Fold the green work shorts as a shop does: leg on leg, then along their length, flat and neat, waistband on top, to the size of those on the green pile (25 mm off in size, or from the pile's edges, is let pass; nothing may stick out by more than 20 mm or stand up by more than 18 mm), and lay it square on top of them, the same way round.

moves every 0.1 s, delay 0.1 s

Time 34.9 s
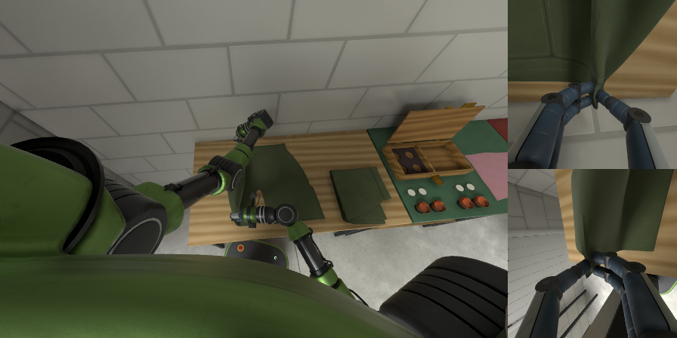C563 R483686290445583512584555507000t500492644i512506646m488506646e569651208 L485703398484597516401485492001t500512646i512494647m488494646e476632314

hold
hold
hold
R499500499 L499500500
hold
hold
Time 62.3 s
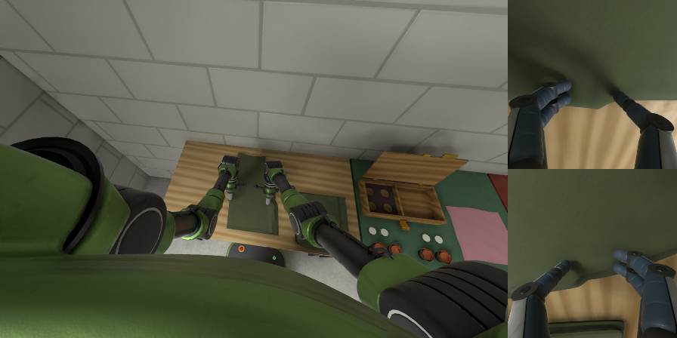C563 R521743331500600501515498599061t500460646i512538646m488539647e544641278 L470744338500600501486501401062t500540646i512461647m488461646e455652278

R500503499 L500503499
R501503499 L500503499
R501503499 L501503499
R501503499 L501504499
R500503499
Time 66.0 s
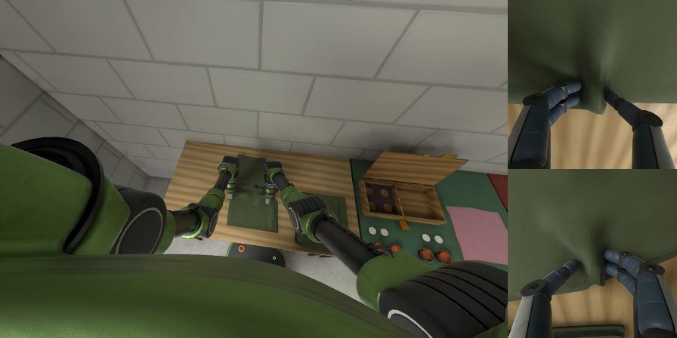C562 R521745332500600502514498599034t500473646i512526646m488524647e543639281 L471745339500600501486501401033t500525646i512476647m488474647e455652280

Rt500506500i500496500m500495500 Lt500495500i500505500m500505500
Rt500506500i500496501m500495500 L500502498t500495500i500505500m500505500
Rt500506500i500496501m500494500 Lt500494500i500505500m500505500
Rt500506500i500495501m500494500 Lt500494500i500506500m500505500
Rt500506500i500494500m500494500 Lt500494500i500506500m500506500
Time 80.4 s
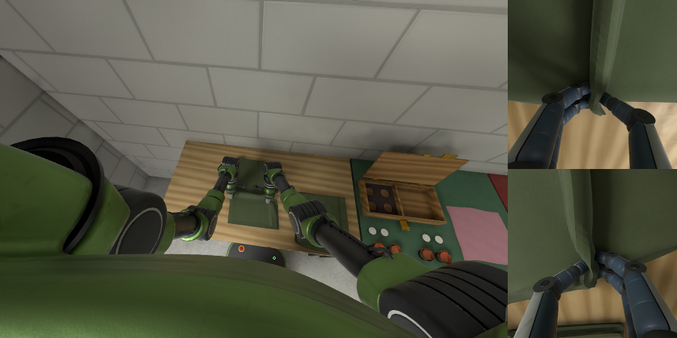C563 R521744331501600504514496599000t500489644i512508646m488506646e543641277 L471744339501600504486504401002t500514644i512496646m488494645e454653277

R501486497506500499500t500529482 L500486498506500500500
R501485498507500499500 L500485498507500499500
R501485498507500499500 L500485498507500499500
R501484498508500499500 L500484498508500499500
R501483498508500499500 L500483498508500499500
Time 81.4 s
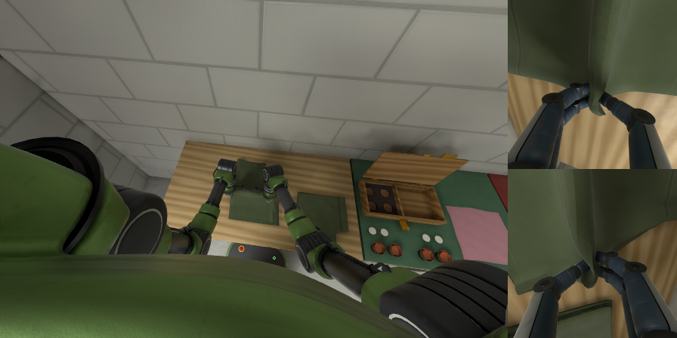C563 R521731331504596526514474595000t500490644i512508646m488506646e549651254 L471731339503596526486526405002t500514643i512495646m488494645e450655259

R501478498511500499500 L500478498512501498500
R501477498512500499500 L500477498512501499500
R501477498512501498500 L500477498512501499500
R501476497513501498500 L500476498513500498500
R501476497513501498500 L501476498513501498500
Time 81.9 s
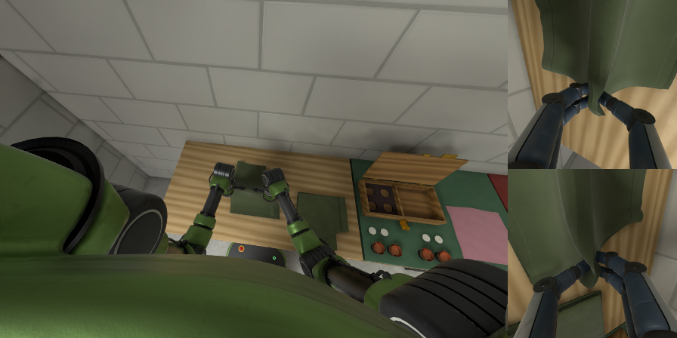C562 R521721331506591542513458590000t500490643i512508646m488507646e552654244 L471721339506590542486543411001t500513643i512495646m488494645e447654248

R501476496513501498500 L501475499513501498500t500473485
R501475496513501498500 L501475499513501498500
R502475497513501498500 L501475499513501498500
R502475496512501498500 L502475499512502498500
R502475497511502498500 L502475499511502499500
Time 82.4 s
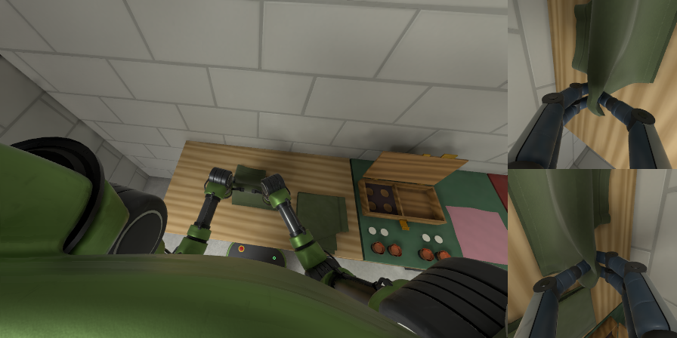C562 R522710331510581558513441580000t500491643i512508646m488507646e555655234 L471711339510581558487559420001t500513643i512495647m488494645e444652238

R502475497511502498500 L502475499511502499500t500474485
R502475496510502498500 L502476499510502498500
R503475496510502498500 L503476500510502498500
R503476495509502498500 L503476500509503498500
R503476495509503498500 L503476500509503499500
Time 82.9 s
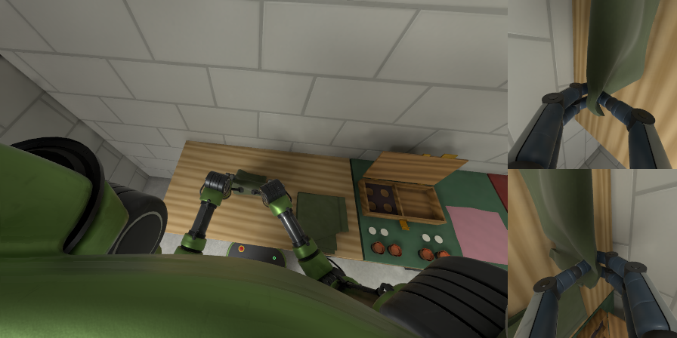C562 R522701330513571569513430570000t500491643i512508646m488507646e559655228 L472701339513571569487570430000t500512643i512495647m488494645e441650230

R503476494508503498500 L503476500508503499500
R503477494508503498500 L504477500508503499500
R503478494507503499500 L504477500508503498500
R503478494507504499500 L504478500507504498500
R503479494507504498500 L505479500507504498500
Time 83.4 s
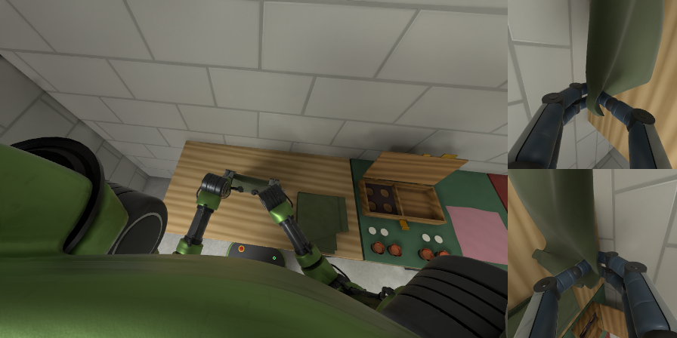C562 R524689329518561577514421559000t500491643i512508646m488507646e562654224 L474690340518561577486579441000t500512642i512495647m488494645e439648226

R503479494507504498500 L505479501506504499500
R503480494506504498500t500527484 L505480500506504499500
R503481494505504499500 L504481500506504499500
R503482494505504499500 L504482500505504498500
R503483494504503499500 L504483500504503499500
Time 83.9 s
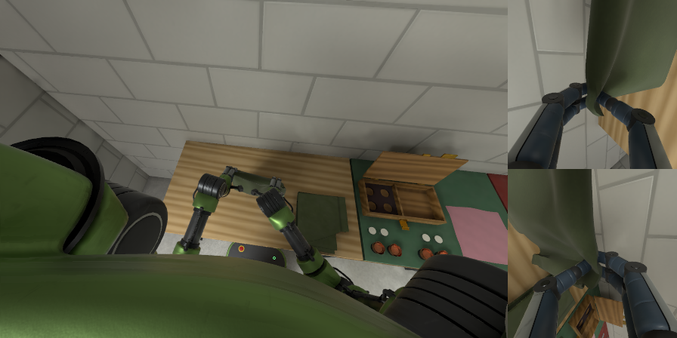C562 R525681326524553581515415551000t500491643i512508646m488507646e564654222 L476681341524553581484584449000t500512642i512495647m488494646e438647224

R503484494504503498500 L504484501504503499500
R503486495503503498500 L504486500504503499500
R503487495503503499500 L504487500503503499500
R502488496503503499500 L503488500503502499500
L502492500
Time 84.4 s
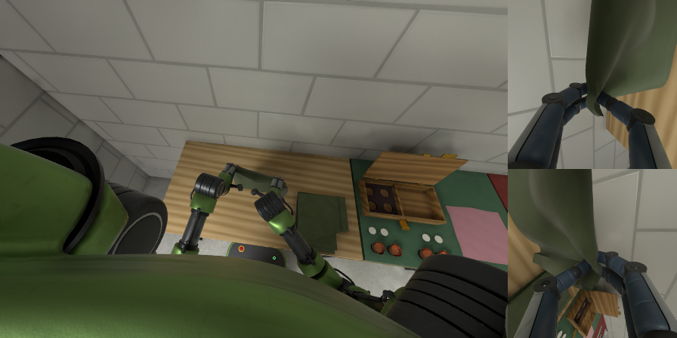C562 R526674324529549582516413546000t500491643i512508646m488507647e565654222 L478674341529549582484587454000t500512642i512495647m488494646e438646223

R501496498 L501496500501501500500
hold
hold
hold
hold
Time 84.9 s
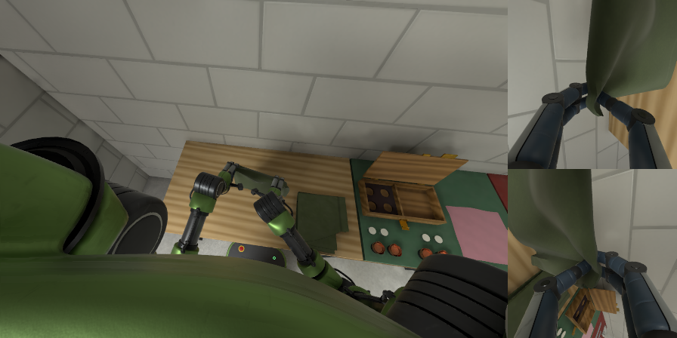C562 R527672324531547583516412544000t500492643i512508646m488507647e565654222 L479672341530547583483588456000t500512642i512495647m488494646e438646223

hold
hold
hold
hold
hold
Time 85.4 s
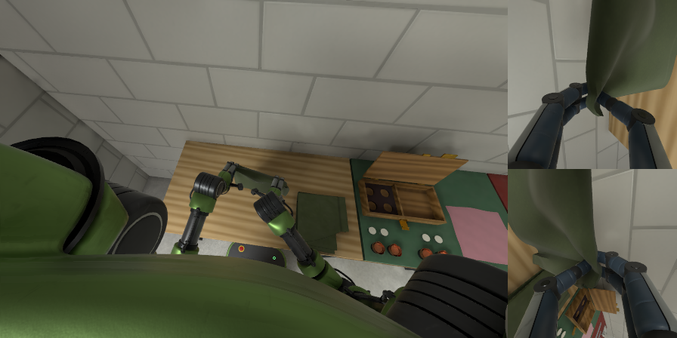C562 R527672324531547583516412544000t500492643i512508646m488507647e565654222 L479672341530547583483588456000t500512642i512495647m488494646e438646223

hold
hold
hold
hold
hold
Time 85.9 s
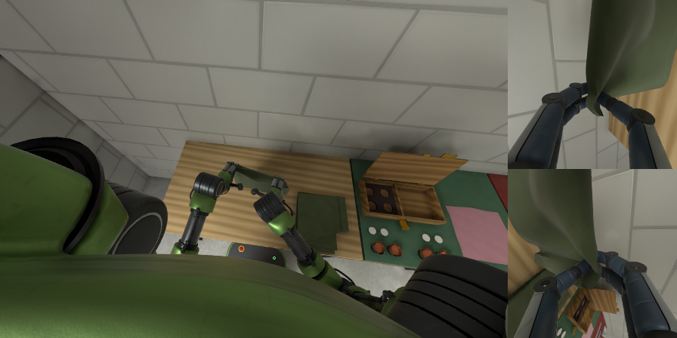C562 R527672324531547583516412544000t500492643i512508646m488507647e565654222 L479672341530547583483588456000t500512642i512495647m488494646e438646223

hold
hold
hold
hold
hold
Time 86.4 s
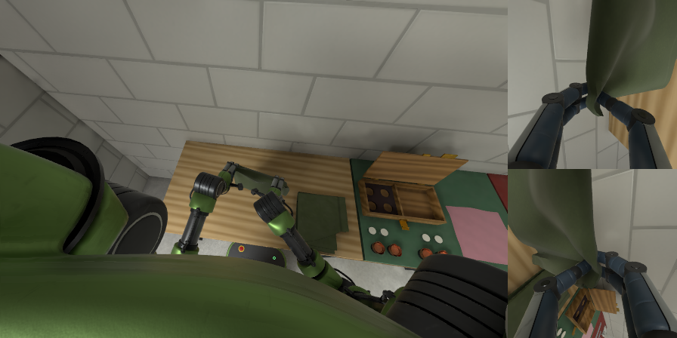C562 R527672324531547583516412544000t500492643i512508646m488507647e565654222 L479672341530547583483588456000t500512642i512495647m488494646e438646223

hold
hold
hold
hold
hold
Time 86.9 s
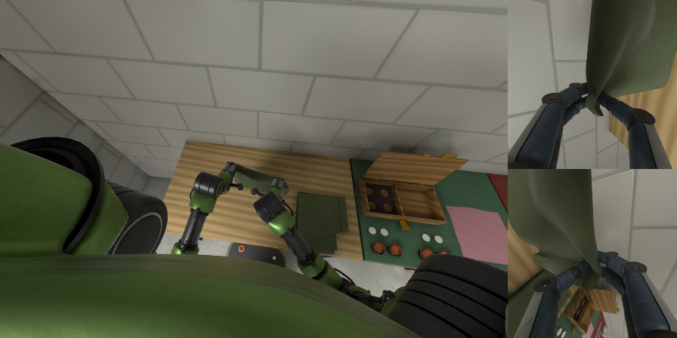C562 R527672324531547583516412544000t500492643i512508646m488507647e565654222 L479672341530547583483588456000t500512642i512495647m488494646e438646223

hold
hold
hold
hold
hold
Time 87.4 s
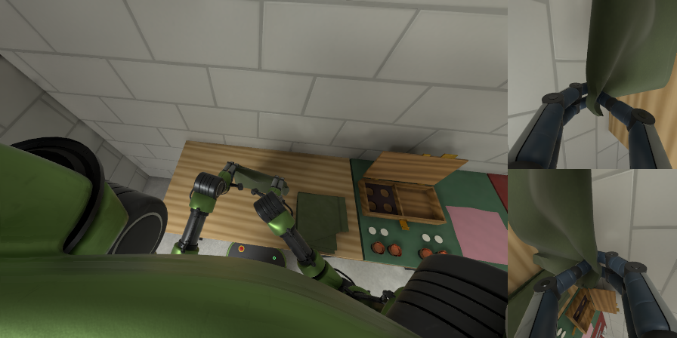C562 R527672324531547583516412544000t500492643i512508646m488507647e565654222 L479672341530547583483588456000t500512642i512495647m488494646e438646223

hold
hold
B500501494
B500502481
B500503464
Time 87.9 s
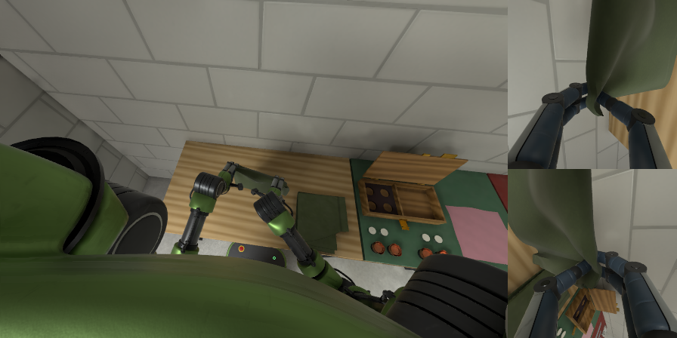C562 R527672324531547583516412544000t500492643i512508646m488507647e565654222 L479672341530547583483588456000t500512642i512495647m488494646e438646223

B499505450
B499506440
B499507433
B500507429
B499507430
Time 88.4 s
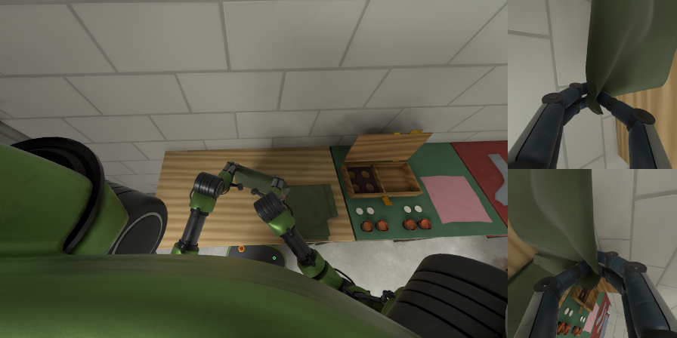C562 R527672324531547583516412544000t500492643i512508646m488507647e565654222 L479672342530547583483588456000t500512642i512495647m488494646e438646223

B499506435
B499505443
L500499498 B500504455
B500503470
B500502486
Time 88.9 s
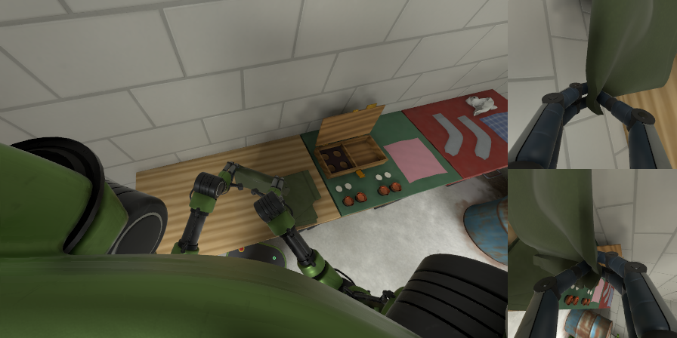C562 R527672324531547583516412544000t500492643i512508646m488507647e565654222 L479672341530547583484588456000t500512642i512495647m488494645e438646223

hold
hold
hold
hold
hold
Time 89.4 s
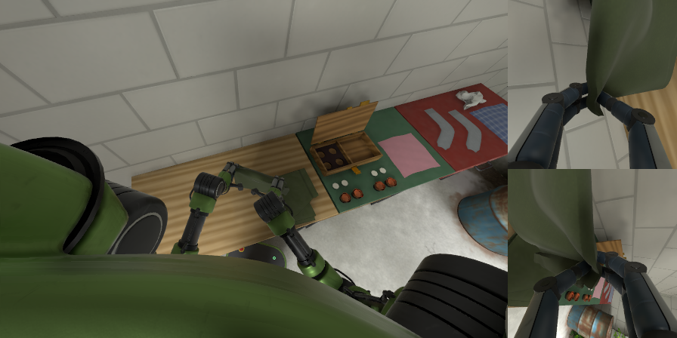C562 R527672324531547583516412544000t500492643i512508646m488507647e565654222 L479672341530547583484588456000t500512642i512495647m488494645e438646223

hold
hold
hold
hold
R506500499500502500500 L507499502500502500500
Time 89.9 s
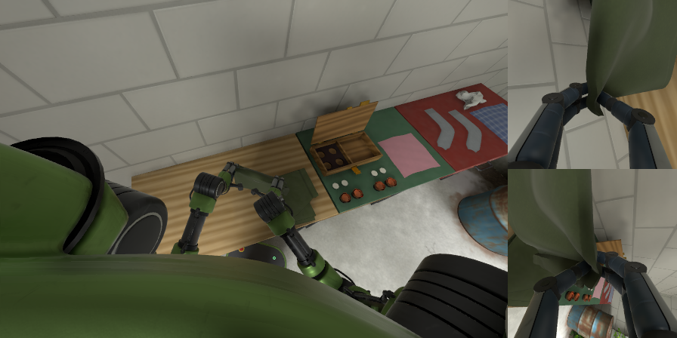C562 R527672324531547583516412544000t500492643i512508646m488507647e565654222 L479672341530547583484588456000t500512642i512495647m488494645e438646223

R513500499500504501500 L515498506500504500500
R518500499501506501500 L522498510500506500500
R521499499501507500500 L526498511501507500500
R523498499501508500500 L528498512501508500500
R525498499500509500500 L531499513501509500500
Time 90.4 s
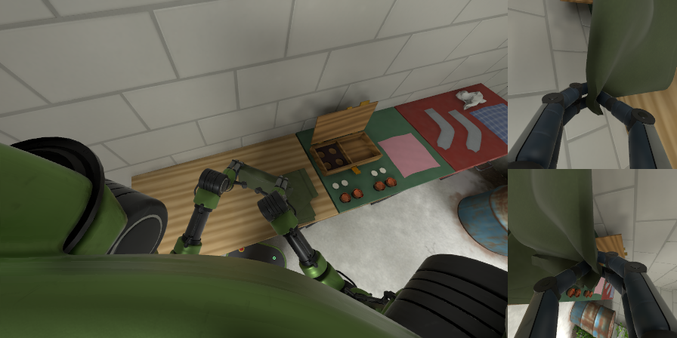C562 R532672324535547581519412543000t500492643i512508646m488507647e565654220 L485672344535547581481588457000t500512642i512495647m488494645e438649228

R526499498500509500500 L533499514500510500500
R527499498501510499500 L535498514500510500500
R528499499501510499500 L537498515501510500500
R529498499501511499500 L538498515501510499500
R529498499500511500500 L540499515501511499500
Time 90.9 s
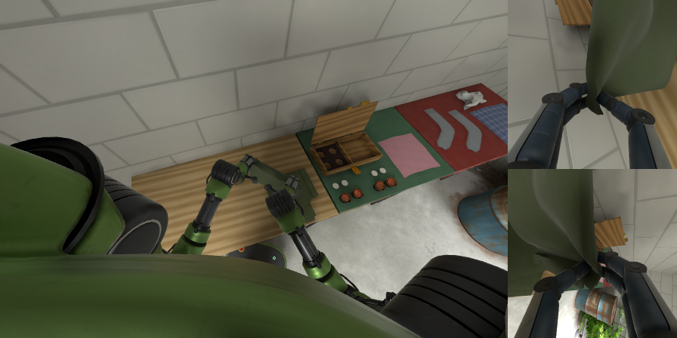C562 R543672324546546576524411539000t500492643i512508646m488507647e565653218 L500672350546547576476588460000t500512642i512495647m488494645e441652241

R530499499501511500500 L541499515500511500500
R530499499501511500500 L542499515500512500500
R530499499501511499500 L542498515500512500500
R530498499500511499500 L543498515501512500500
R529498500500511500500 L543498514501511500500
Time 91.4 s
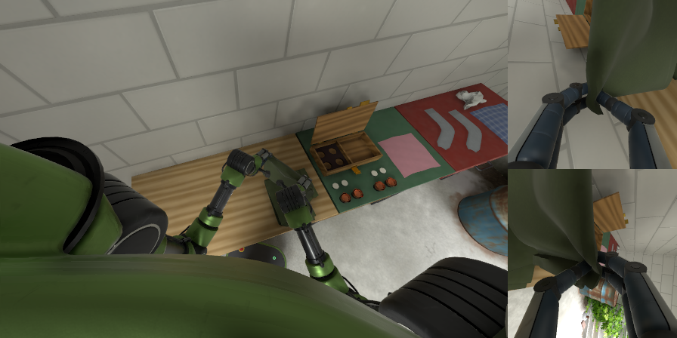C562 R556672324558546568530411535000t500492643i512508646m488507647e564653216 L518672357558546567470589465000t500512642i512495647m488494645e447654255

R529499500500511500500 L542499513501511500500
R528499500501511500500 L542499513500511500500
R528499500501510499500 L541499512500510500500
R527499500500510499500 L540498511500510500500
R526499499500509500500 L539499510500510499500
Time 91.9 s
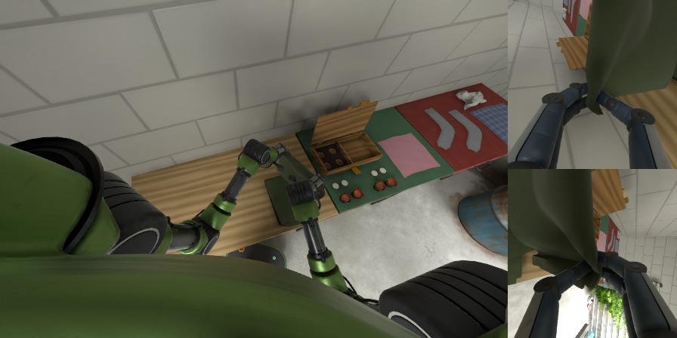C562 R569671324568545558535411529000t500492643i512508646m488507647e561653217 L536672363568546557465589470000t500512642i512495647m488494645e456654268

R525499499500509500500 L538499510500509499500
R524499499500509500500 L537499510500509500500
R523499500500509500500 L536499508501508500500
R522500500500508500500 L535499508501508500500
R521500499500508500500 L533500507500508500500
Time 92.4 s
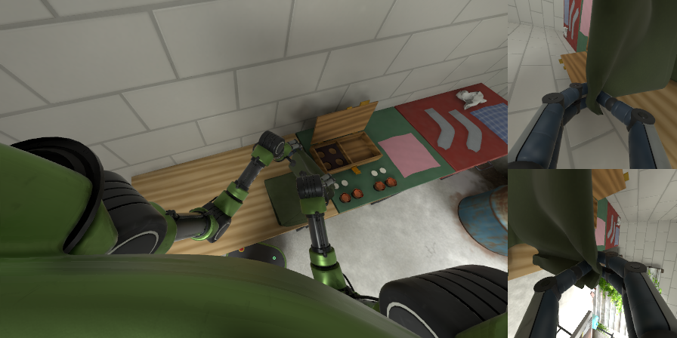C562 R579671324574546549538411525000t500492643i512508646m488507647e558654220 L551672366575546549462589475000t500512642i512495647m488494645e466651279

R520500499500507500500 L532500506500508500500
R520500499500507500500 L531500505500507500500
R519501499500506500500 L529500505500506500500
R518501499500506500500 L527500505500506500500
R516501499500506500500 L525500504500506501500
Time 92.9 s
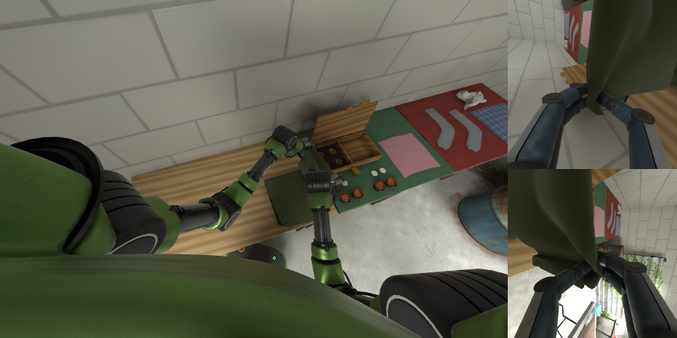C563 R590672324579546539541411520000t500492643i512508646m488508647e557654223 L567672370580546539459589479000t500512642i512495647m488494645e474647287

R515500499500506500500 L524501503500506501500
R514500499500505500500 L522501503500505500500
R513501499500504500500 L520501502500504500500
R512501498500504500500 L518500501501504500500
R511501498500504500500 L516500500501504501500
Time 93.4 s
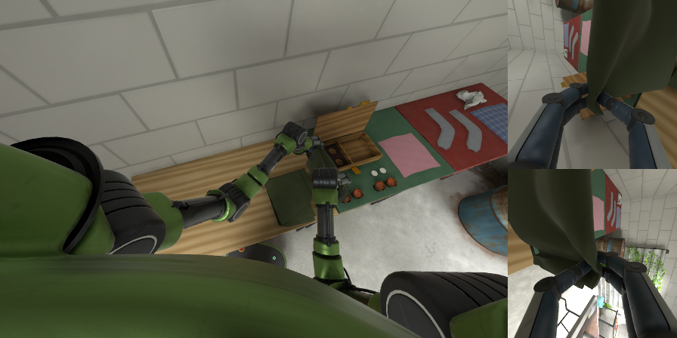C563 R597673324582547533543412517000t500492643i512508646m488508647e556654225 L578673371582546533457589482000t500512642i512495647m488494645e481642293

R509500498 L514500501
R508500499500503500500 L512501501500503500500
R507500499 L511500501
R506500499500502500500 L509500500500502500500
R503500498
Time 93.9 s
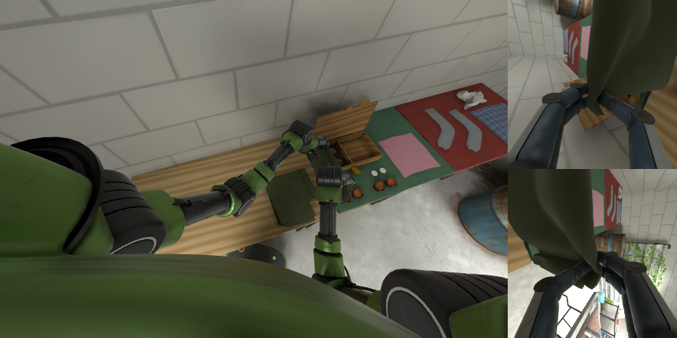C563 R601674324583547529544412516000t500492643i512508646m488508647e556654227 L585674372584547529456588485000t500512642i512495647m488495645e486639296

L502499499
hold
hold
R499499499
hold
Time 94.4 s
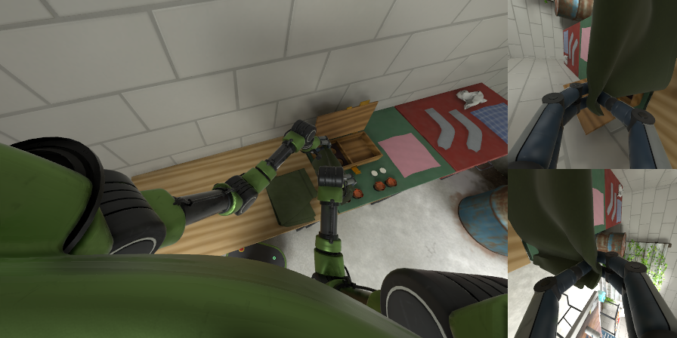C563 R602674324584547528545412515000t500492643i512508646m488508647e556654227 L587674372584547528455588485000t500512642i512495647m488494645e487638297

hold
hold
hold
hold
hold
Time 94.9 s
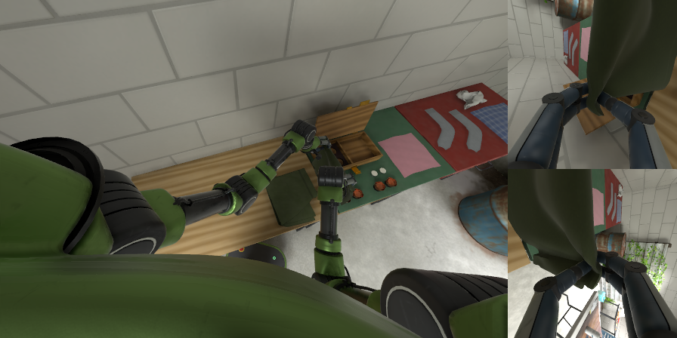C563 R603674324584547528545412515000t500492643i512508646m488508647e556654227 L587674372584547528455588485000t500512642i512495647m488494645e487638297

hold
hold
hold
hold
hold
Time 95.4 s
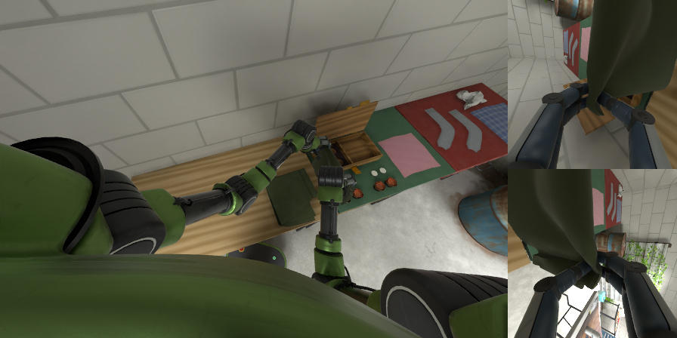C563 R603674324584547528545412515000t500492643i512508646m488508647e556654227 L586674372584547528455588485000t500512642i512495647m488494645e487638297

R499503498501501500500 L498503500
R499508498 L498508500
R498513498 L497513500
R498514499500501500500 L497514500
R497515498 L496515500
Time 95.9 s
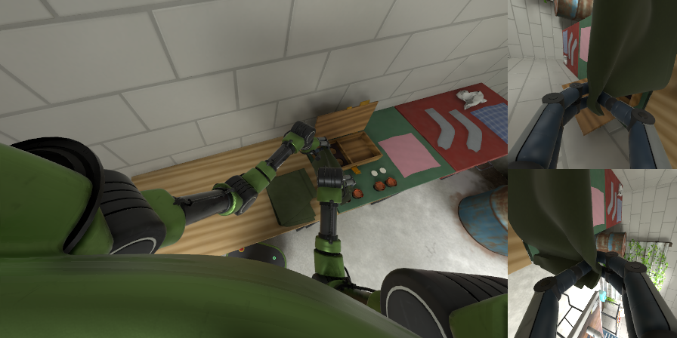C563 R603676324584547528545412514000t500492643i512508646m488508647e556654227 L586677372584547528455588485000t500512642i512495647m488495645e487638297

R496515498 L496515499
R496516498 L495515499
R495516498 L495515499
R495516497 L494515499
R494516497 L494515498
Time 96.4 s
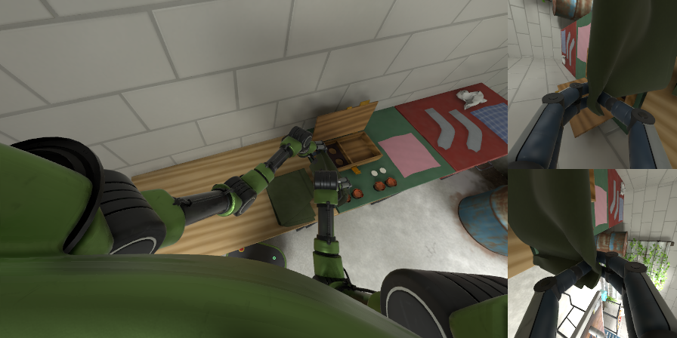C563 R602683324584547527545412514000t500492643i512508646m488508647e556654225 L585684372584547528456588485000t500512642i512495647m488495645e486639296

R493516496 L493515498
R491516496 L491515497
R489515495 L489515496
R488515495 L487515496
R487515495 L486514496
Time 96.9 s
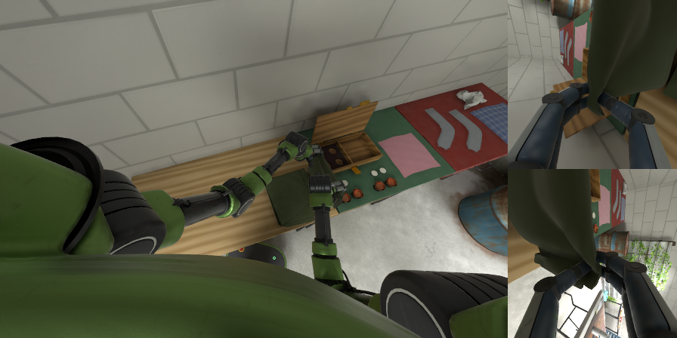C563 R599691323584547527545412514000t500492643i512508646m488508647e556654224 L582691371584547528455588485000t500512642i512495647m488495645e484640295

R486515494 L486514495
R485516494 L485515495
R485516494 L485515495
R485516494 L485515495
R485516493 L485515494
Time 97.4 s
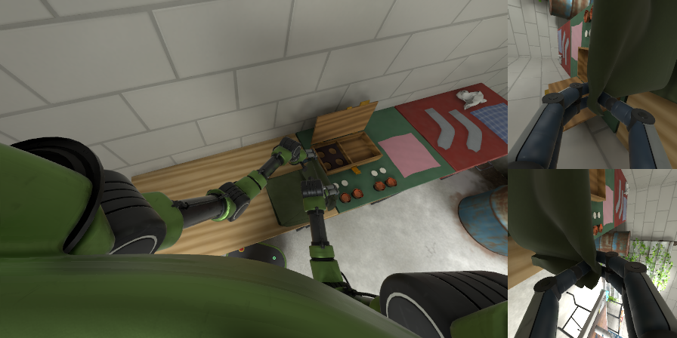C563 R593697321584547527545412514000t500492643i512508646m488508647e557654222 L577698369584547528456588485000t500512642i512495647m488495645e480643293

R484516493 L484515494
R484516493 L484515494
R483516494 L483516494
R483516494 L484515495500501501500
R483516493 L483516494
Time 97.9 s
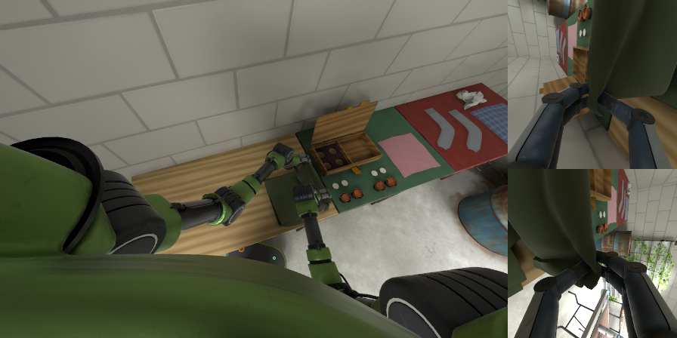C562 R587705319584547527545412514000t500492643i512508646m488508647e558654221 L571705367584547528456588485000t500512642i512495647m488495645e476645290

R483516493 L483515494
R482516493500500501500 L482515494
R482516493 L482515494
R482515493 L482515494
R482515493 L483514494
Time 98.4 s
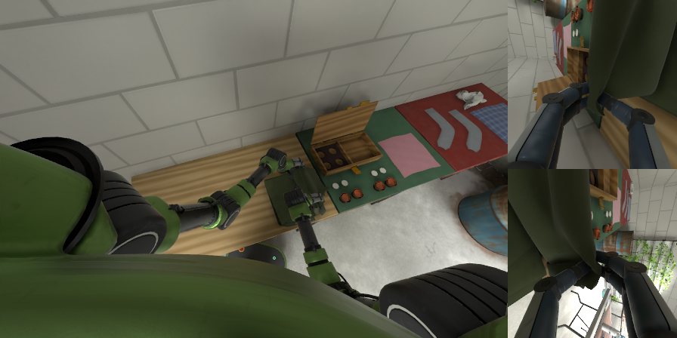C562 R580712317584547527545412514000t500492643i512508646m488508647e559654221 L563712365583548527455588485000t500512642i512495647m488495645e472647287

R482514494 L482514494500500501500
R482514494500500501500 L483513494
R483514494 L482514494
R483514493 L483514493
R483514493499501501500 L482514494500500501500
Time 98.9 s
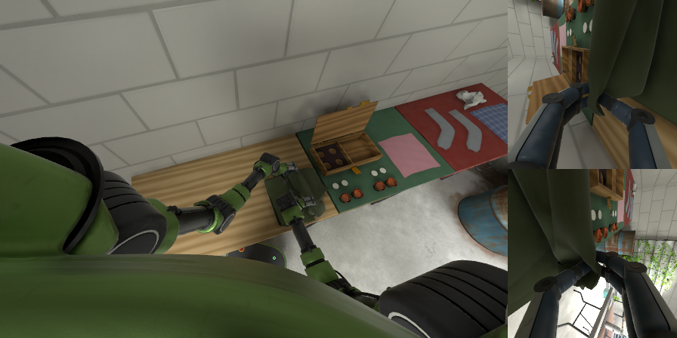C562 R572718314583548527546412514000t500492643i512508646m488508647e560654222 L556718362583549527454587485000t500512642i512495647m488495645e468649284

R482514493 L482514494
R482514493 L482513494
R482514493500500501500 L483513494500500501500
R483513493500500502500 L483512494
R484512493 L483512494500500501500
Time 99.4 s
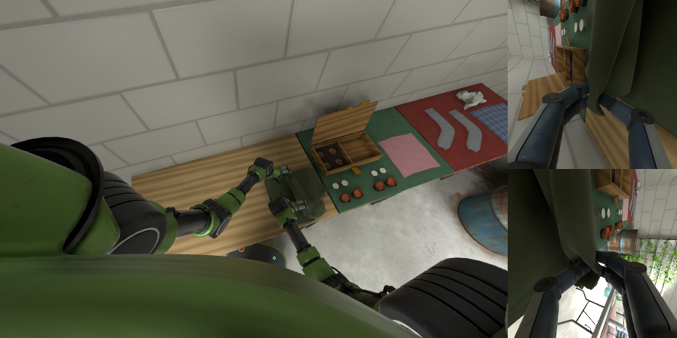C562 R565725312583549526546413515000t500492643i512508646m488508647e559654225 L549724360583549527453587485000t500512642i512495647m488495645e465651281

R484511494 L483511494500500501500
R484510494500500501500 L484510494
R484509494 L484509494500500501500
R485508494500500501500 L485508494
R485507494 L485507494500500501500
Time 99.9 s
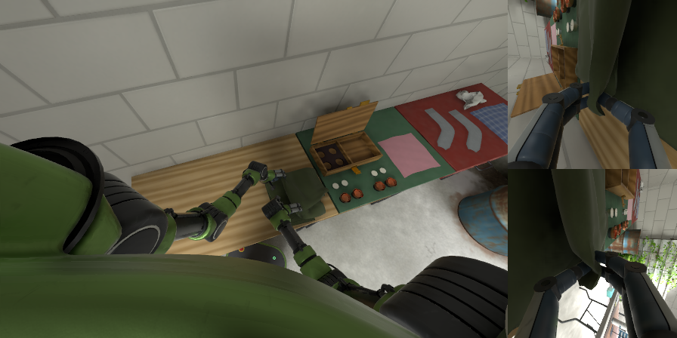C562 R558730309582550527548413515000t500492643i512508646m488508647e559654227 L541730357582551527452586484000t500512642i512495647m488495645e462652278

R485506494499500501500 L486506495
R486505494 L486505495500500501500
R487504495500500501500 L486504495
R487504495500501501500 L487503495
R487504495 L487503495500501501500
